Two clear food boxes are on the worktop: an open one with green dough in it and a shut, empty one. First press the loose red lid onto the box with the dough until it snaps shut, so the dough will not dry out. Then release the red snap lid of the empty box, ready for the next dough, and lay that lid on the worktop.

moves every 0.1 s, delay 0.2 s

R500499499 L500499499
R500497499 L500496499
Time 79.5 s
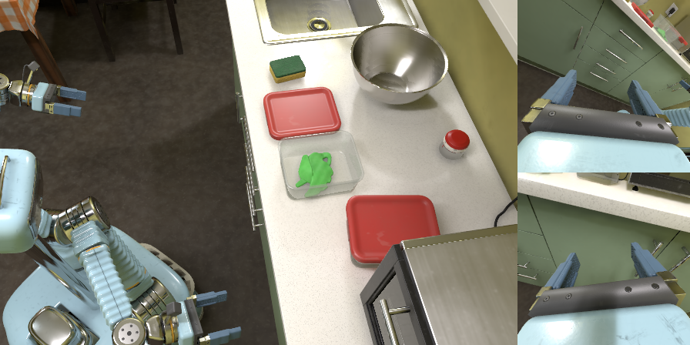C558 R483767325593524528535467412094e390756378 L366768481595532503516462409094e306752399

R500490499e500491500 L500489500e500491500
R501482500e500482500 L501481500e500482500
R501475500e500476500 L501474499e500476500
R500472499e500477500 L500471499e500477500
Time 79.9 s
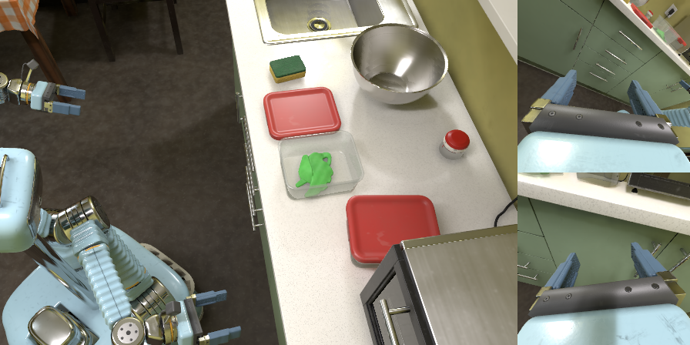C558 R483764325593524528535467412094e390755378 L366765481595532503516462409094e306751399

R500472499e500478500 L500472499e500478500
R500476499e500479500 L500476500e500479500
R500480500e500479500 L500479500e500479500
R500479499e500478500 L500479499e500478500
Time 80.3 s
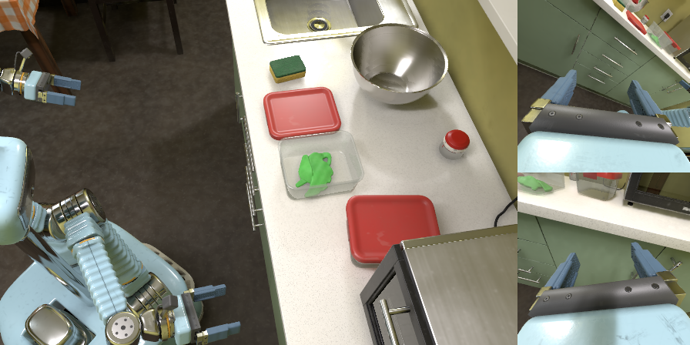C558 R483754325593524528535467412094e390746378 L366755481595532503516462409094e306741399

R500482499e500478500 L501482499e500478499
R501490499e500484500 L501489499e500484500
hold
R500499500
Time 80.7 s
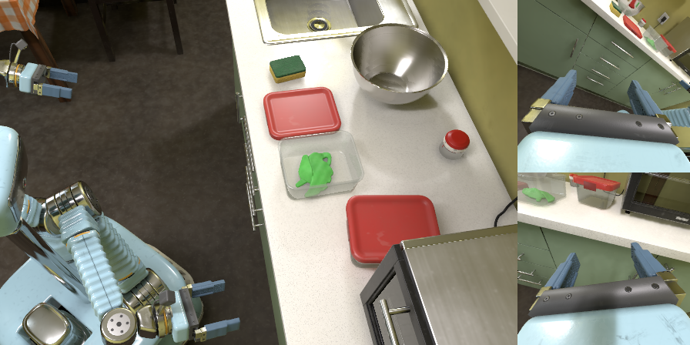C558 R483746324593524528535467412094e390737378 L366747481595532503516462409094e307732399

hold
hold
hold
R507496520502501502460
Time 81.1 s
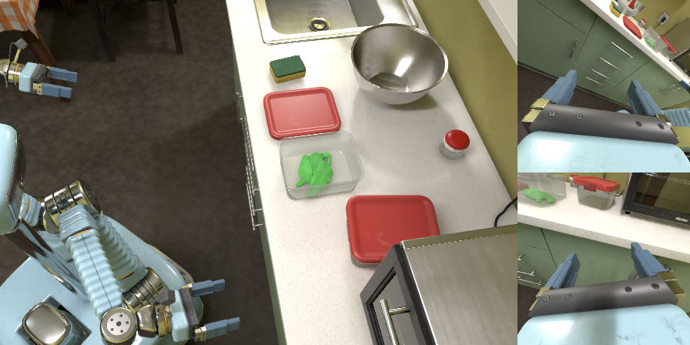C558 R483746325593524528535467412094e390735378 L366747481595532503516461409094e306731399

R513494542503503503460
R516493554503504504460e500524545
R515492554504503504460e503525544 L500499500
R516492554504503504466e504526540
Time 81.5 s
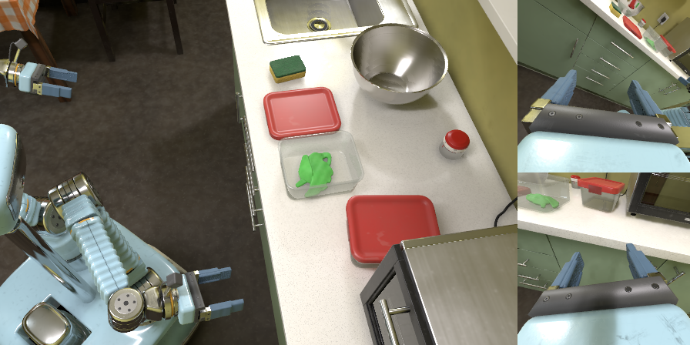C558 R486745336593526526533470411071e390738384 L366747481595532503516462409094e306731399

R516493554504503504500e501526534
R516493553504503504500e489523521
R515492553504503503500e481519510
R513492554504503503500e481516505
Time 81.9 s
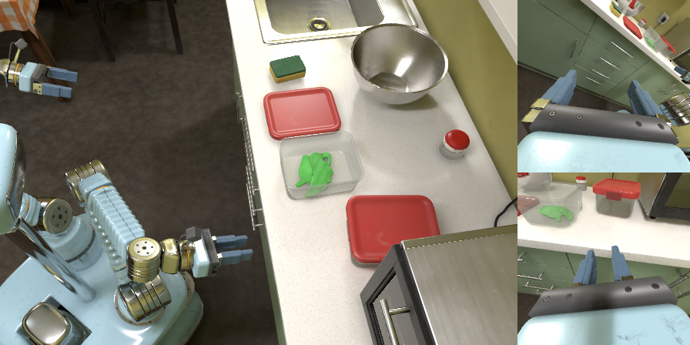C558 R493742358593530523530477408030e391749401 L366747481595532503516462409094e306731399

R512493555504503504500e483512501
R511493555504503504500e484507497
R509493555504503503500e486504494
R507494556504503503500e492505499
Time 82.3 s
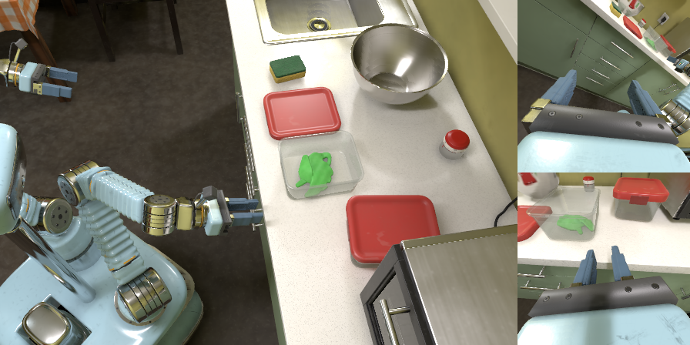C558 R499740380592534520527483405030e384755404 L366747481595532503516461409094e306731399

R504495556504503503500e498506504
R501496556504503503500e503510512
R499497555504503503500e507513516
R498498555504503504500e507510513
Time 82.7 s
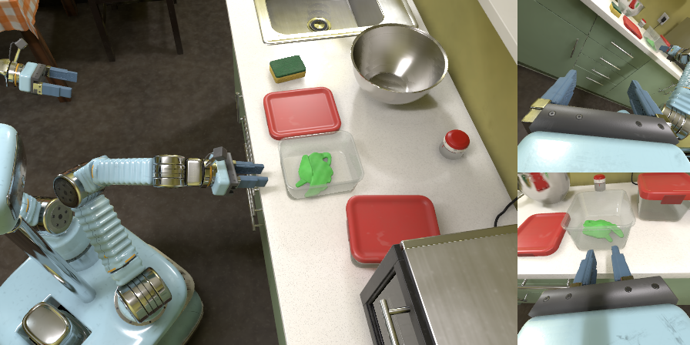C558 R501738403591537517523489403030e381758404 L366747481595532503516461409094e307731399

R498499555504502504500e510508512
R506500552504502503500e520508517
R518501547504503503500e537517529
R531504531503502503500e547516530
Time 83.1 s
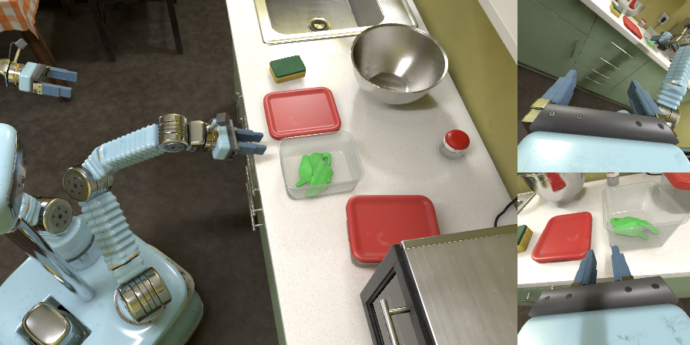C558 R501738426590541515519495402030e385762410 L366747481595532503516462409094e306731399

R538505516502501502500e547512523
R531503505e533506512
R518500501501500500500e520504506
R507498500501500500500e509502503
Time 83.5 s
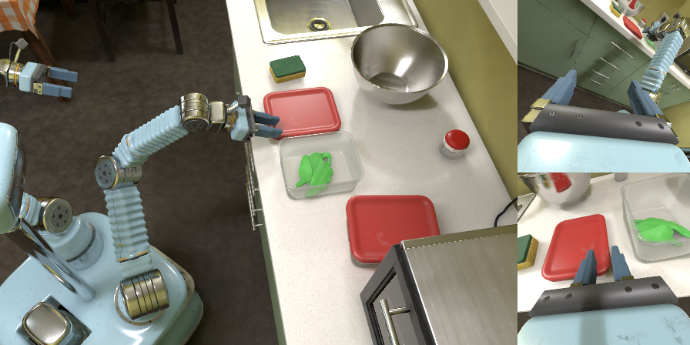C558 R513740438589544513515499401030e401768421 L366747481595532503516461409094e306730399

R503498499
hold
hold
hold
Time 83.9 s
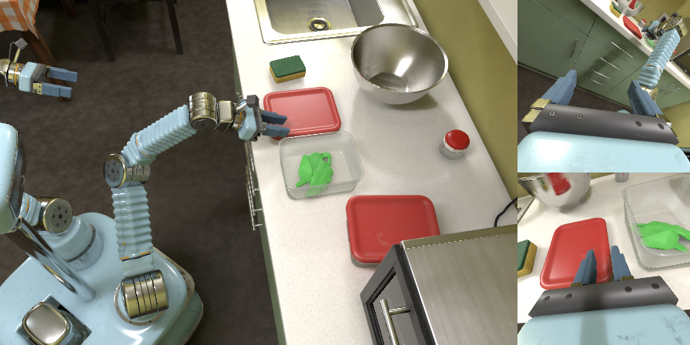C558 R516741439589544514515500401030e407769422 L366747481595532503516461409094e306731399

hold
hold
R500498498
R500497497
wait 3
R505504498e498498498
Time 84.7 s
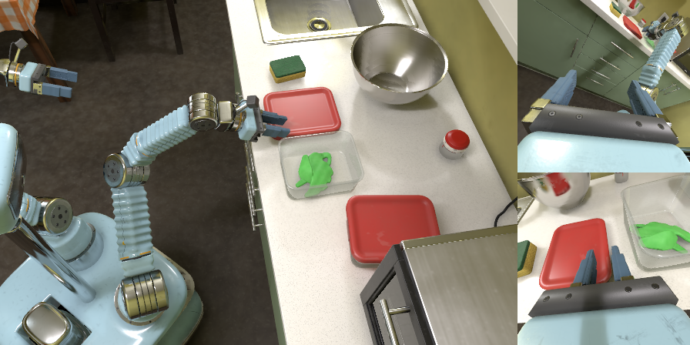C558 R516740438589544514515500401030e407769422 L366747481595532503516461409094e306731399

R509509496e496496497
R508510496e494495496
R504508498e494497497
R501507499e495499498
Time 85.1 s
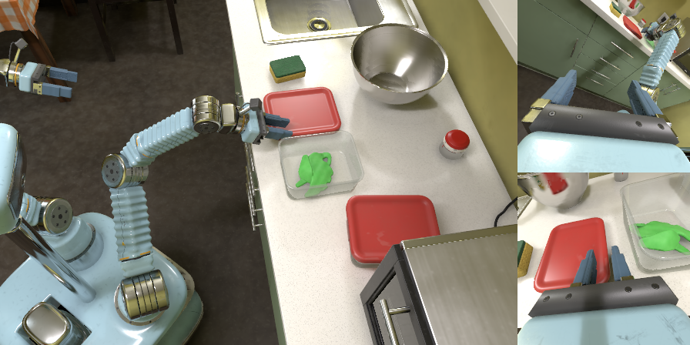C558 R518743438589544514515500401030e406768422 L366747481595532503516461409094e306731399

R500505499e496500499
Re497500500
hold
hold
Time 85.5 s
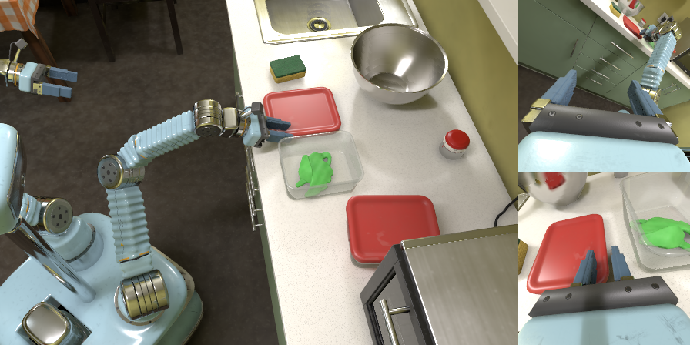C558 R519745438589544514516500401030e403767421 L366747481595532503516461409094e306731399

hold
R501499499500501501470
R501498499
R501497498500500500500
R500498498
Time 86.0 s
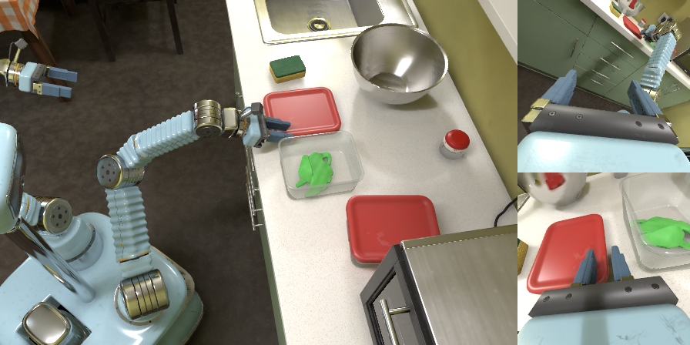C558 R519745438589544514515500401027e403767421 L366747481595532503516461409094e306730399

hold
hold
hold
R500496498
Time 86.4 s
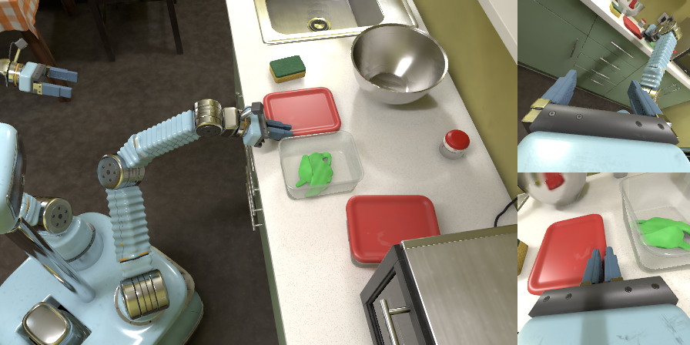C558 R519745438589544514515500401011e403767421 L366747481595532503516461409094e306730399

R500485497e510499501
R501472495e520497502
R502461492e528493500
R502453488e531487495
R502453481501500499500
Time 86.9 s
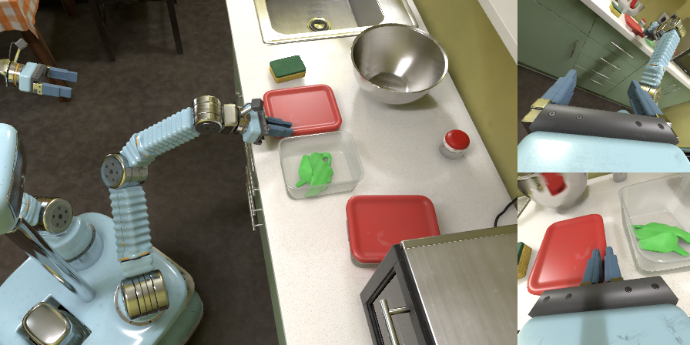C558 R519740437589544513515500401011e407766421 L366747481595532503516461409094e306731399

R503458473e511470479
R505468462502500499500e496467473
R506479454503499499500e489471473
R507489450503499498500e488479479
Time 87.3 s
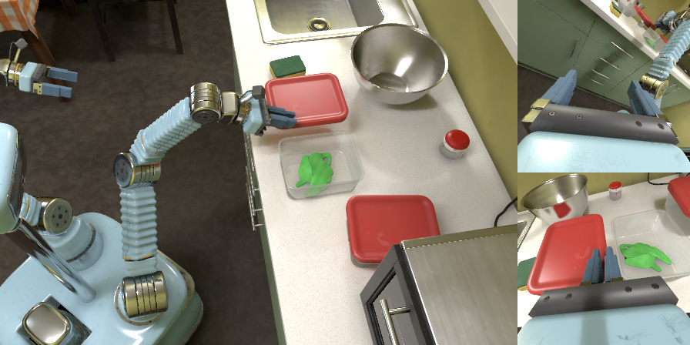C558 R520722430589544513515500401011e417757416 L366747481595532503516461409094e306731399

R507495449502500498500
R507498448502501499500
R506500450502500499500
R505504455
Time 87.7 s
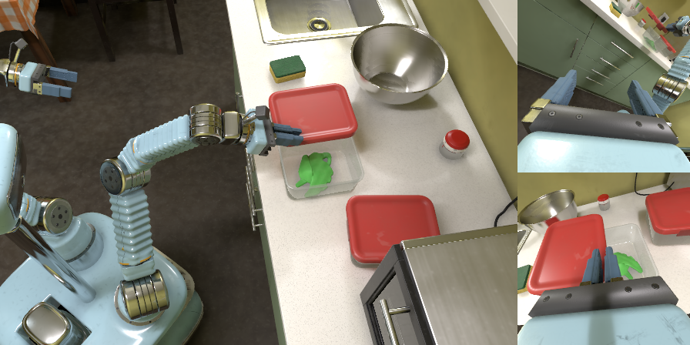C558 R522717411590541516516503401011e413747406 L366747481595532503516461409094e306730399

R505508461501500499500
R504512469
R503514475
R501509485
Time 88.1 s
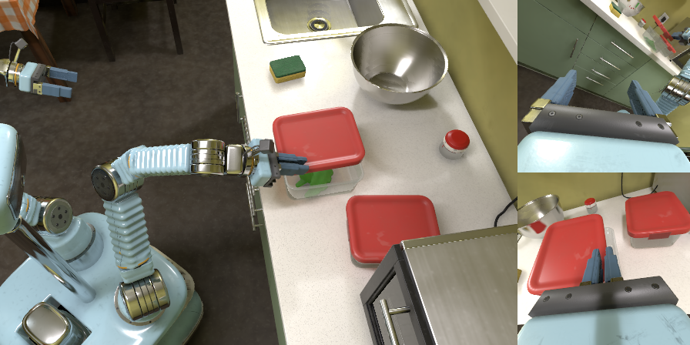C558 R524719393590540517516505401011e410742400 L366747481595532503516461409094e306730399

hold
hold
R500499499
hold
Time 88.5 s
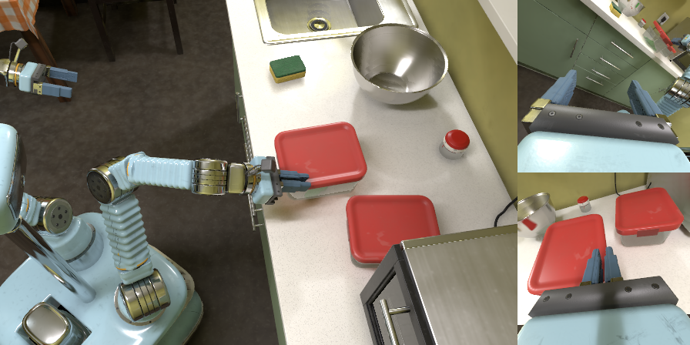C558 R525723386590540517516505401011e409741399 L366747481595532503516461409094e306730399

R500500499501501500500
R500502499
R500504499
R500504498
R500504499
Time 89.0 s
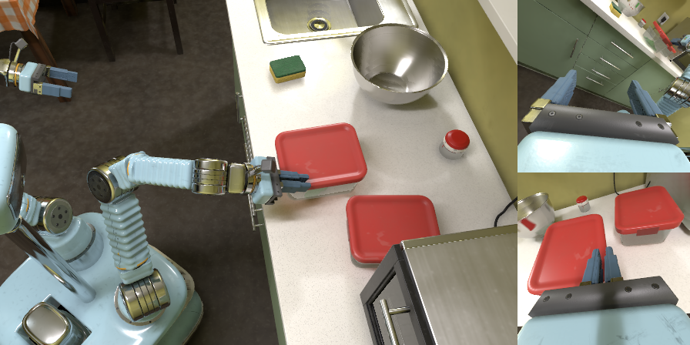C558 R525724386590540516515506401011e409742399 L366747481595532503516461409094e306730399

R500505499
R501503500
R502501502
R504499504
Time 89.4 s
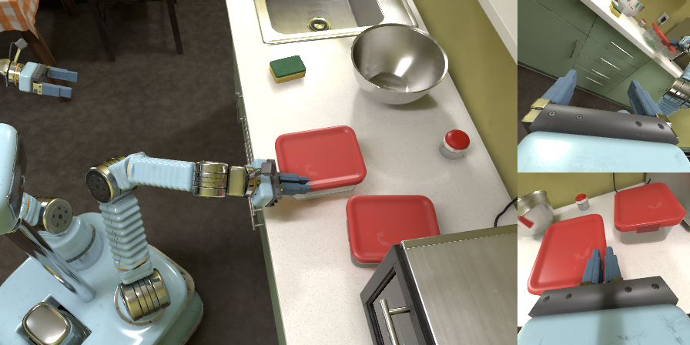C558 R525726386590540516515506401011e408742400 L366747481595532503516461409094e306730399

R504499505
R503498504500501500500
R502499502499501500500
R502499501498500501500
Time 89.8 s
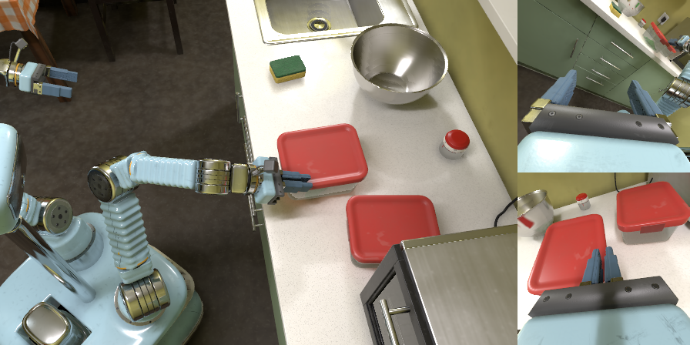C558 R527726388590540516515506401011e408743400 L366747481595532503516461409094e306730399

R501499500498500501500
R501499500498500502500
R500500500497500502500
hold
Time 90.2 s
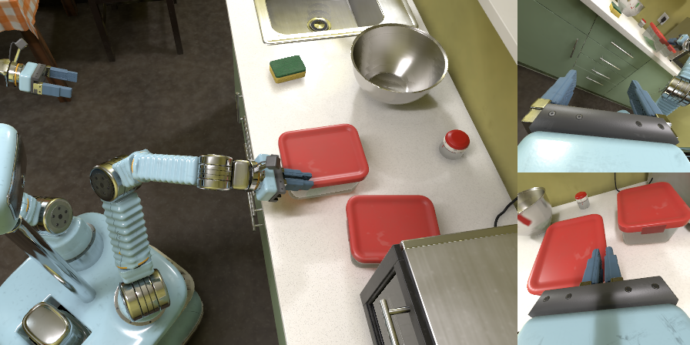C558 R527726389590542514514503401011e410743401 L366747481595532503516462409094e306730399

R501500499
R501501499
hold
R500500500
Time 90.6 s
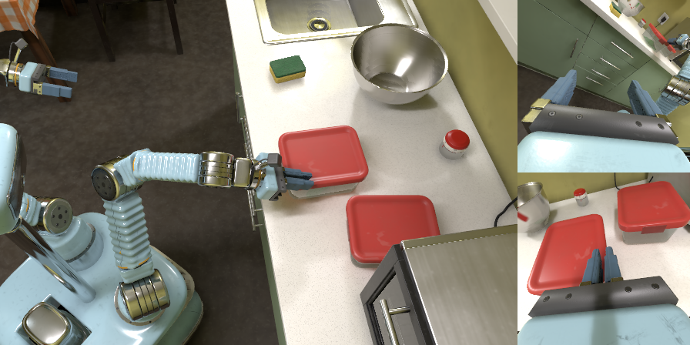C558 R527727389589544513514501401011e411743401 L366747481595532503516461409094e306730399

hold
R500500499
hold
hold
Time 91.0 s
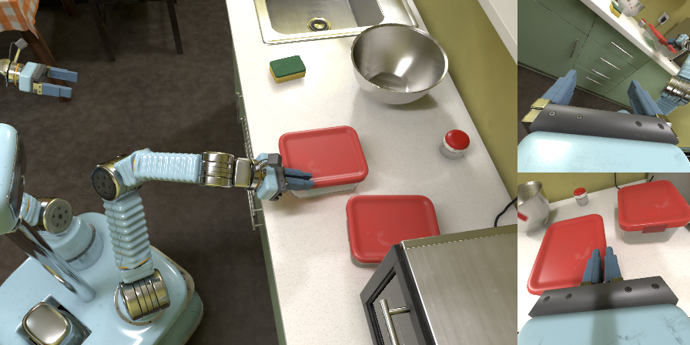C558 R528728390589544513514501401011e410743401 L366747481595532503516461409094e306730399

R500498499500500500515 L517497489501501499460
L534496478503502498460
L543496472504503498460
R501498499 L542496472504502498460
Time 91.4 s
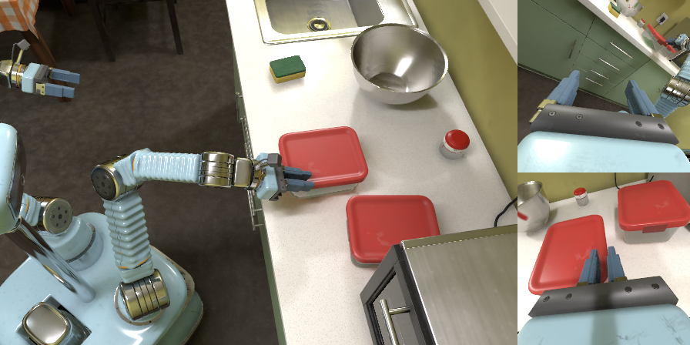C558 R527728390589544513514500401025e410743401 L370747478595531502515462409077e306731398

R503493504500498500500 L542496472503502498460
R506489510500496500500 L542496472503502498460
R511491520500493500500 L542497472503503498500
R515496529500490500500e508488483 L542496473503503497500
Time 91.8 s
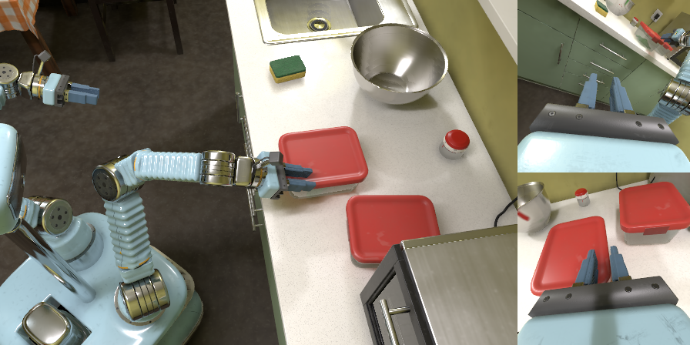C558 R528726391589544515516500401026e411743401 L388746467596528501511466406019e305732392

R517499533500488500500e509487482 L543496472503503497500
R516499532501488499500 L542496472504502498500
R514503527501490499500 L542496473504502498500
R510506520500492500500 L542496473503503497500
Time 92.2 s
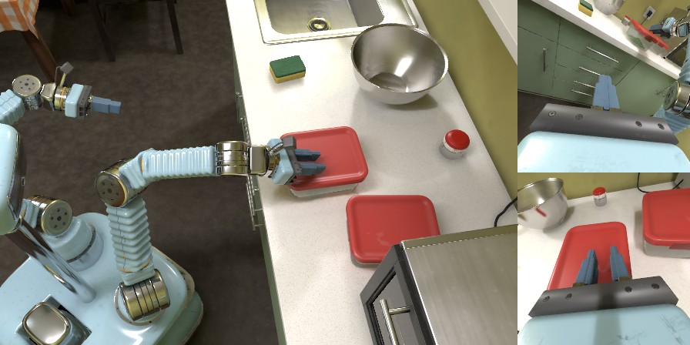C558 R535725403586544526529500404026e415739395 L405745457597525498506470405000e305733391

R505508511 L542496472503503497500
R501509503 L542496472503502497500
R499509500 L542497472504502498500
R500511499 L539497474503503498500
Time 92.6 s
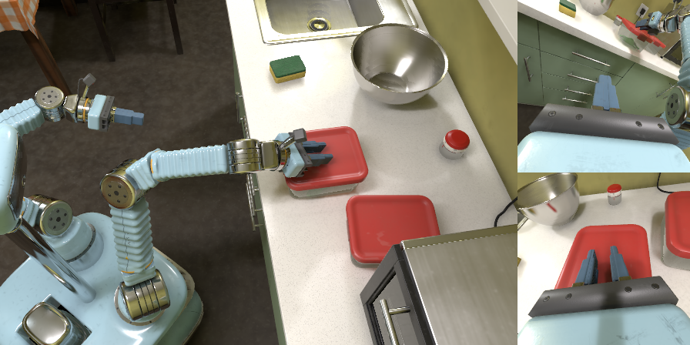C558 R539728410583544534538500407026e419737393 L422744446597522496502475403000e305732394

L526497483502502498500
hold
hold
L501499500
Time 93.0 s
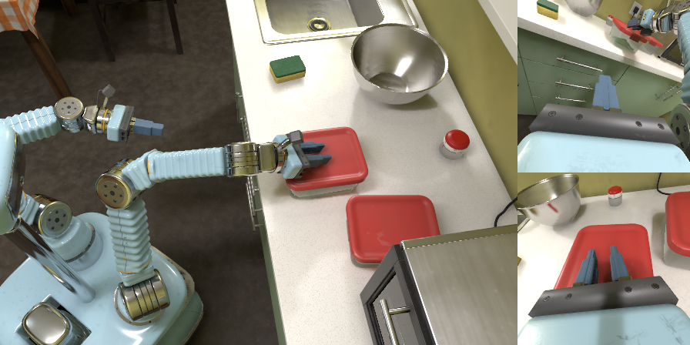C558 R538728410584542534538500407026e416737394 L435743438598520494499478402000e308729402

hold
R502505500500500503504 L512498494501501500500
R502497500 L531497484503502498500
R504488497 L545496475504503496500
R505479493499502502500 L548495472505504496500
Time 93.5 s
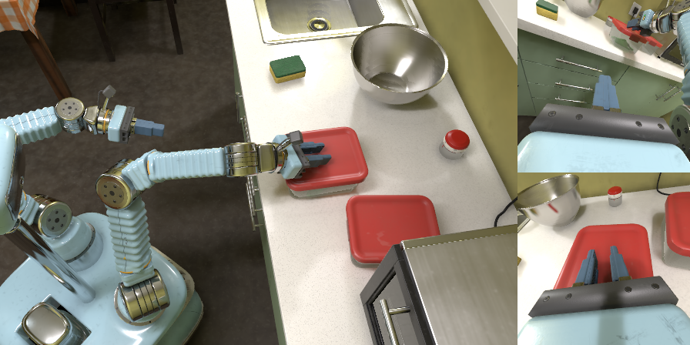C558 R538728410584541534538500407028e416737393 L436743437598520494498479402000e309729403

R506480489500504501500 L542494474505504496500
R509488485500505500500 L533495480504503496500
R510495483500506499500 L526495484503502497500
R511498482500507499500e506499498 L524495485502501497500
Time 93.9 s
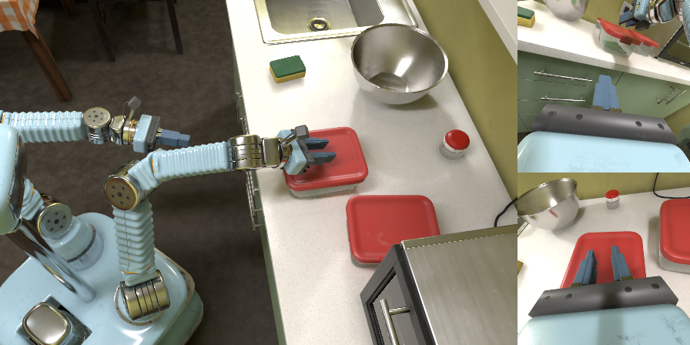C558 R540723409584544533536500407030e422736392 L453742428598516490493484402000e318727421

R512499482500507499500 L525496485502502498500
R513498480500507499500 L527498484503502498500
R514499479500508499500 L529498483503502497500
R515499477500509499500 L531496480504502496500
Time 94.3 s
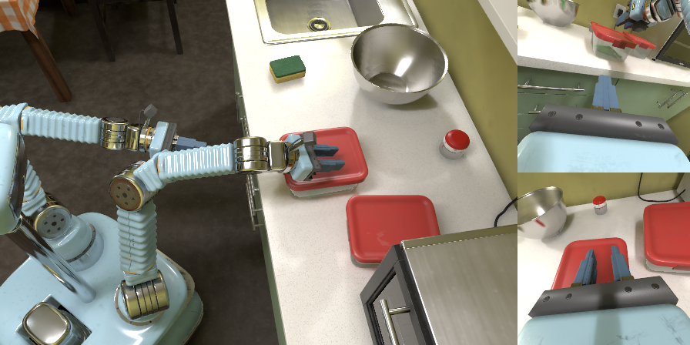C558 R545722401587543524527500404030e425736391 L466741421598512488489488401000e328728431

R518499472500510499500e515501498 L538495477505503496500
R521499469500511499500e515497491 L543495476505503496500
R520499469500511499500e512494486 L542495475504503496500e544502485
R516498475500510499500e509493485 L534495479503503496500e536503485
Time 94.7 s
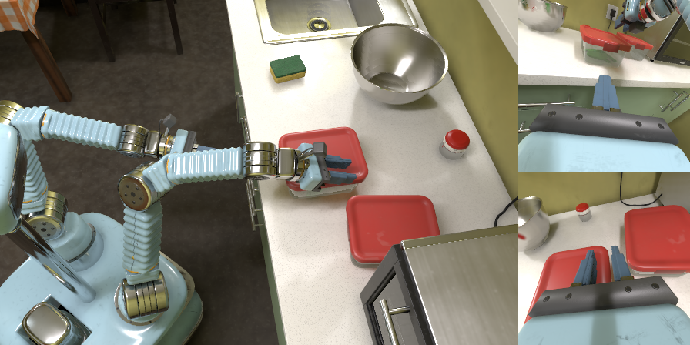C558 R552722392590542513515500401030e430737391 L479740413598509485485494401000e342727429

R509498483500507499500e506495489 L522496486502502497500
R504498491500504499500e503498494 L511497493501501498500
hold
hold
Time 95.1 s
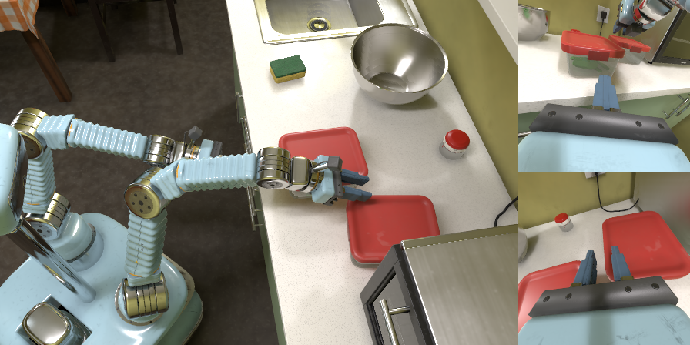C558 R559722381591541501502500400030e434734386 L494740405598506481481499402000e357728423

hold
R499498500
hold
L498497500
hold
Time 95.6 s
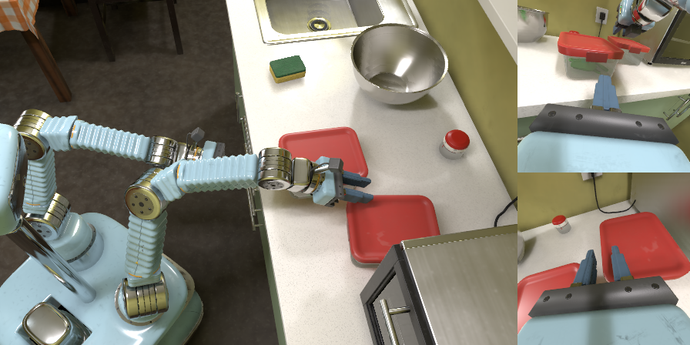C558 R559722381591541500500500400030e434734385 L495739404598505481481500402000e358728423

L498497499
hold
hold
hold
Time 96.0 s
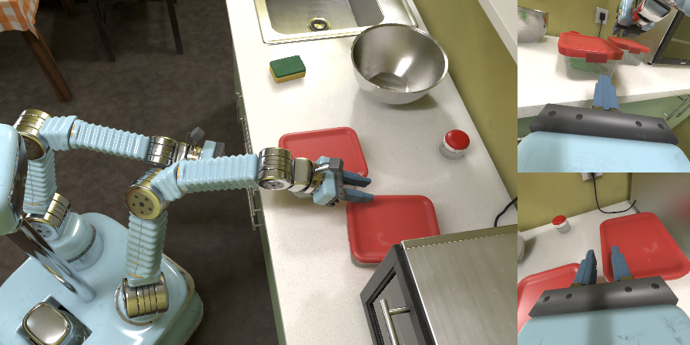C558 R559722381591541500500500400030e435734385 L495739404598505481481500402000e358728423

R502505500
R506511500
R505511500
R502508500
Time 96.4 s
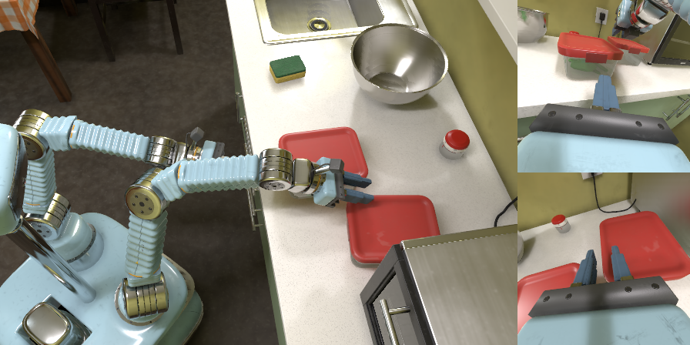C558 R560724381591541500500500400030e435734385 L495739404598505481481500402000e358728423

R499506501 L498498500
R499505501
R499502500
hold
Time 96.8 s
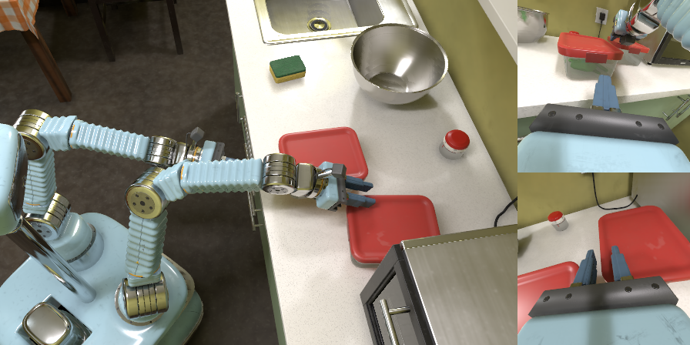C558 R562728381591541500500500400030e434735386 L495739404598505481481500402000e358728423

hold
hold
R499500500501500501470
R499499499
R499499499
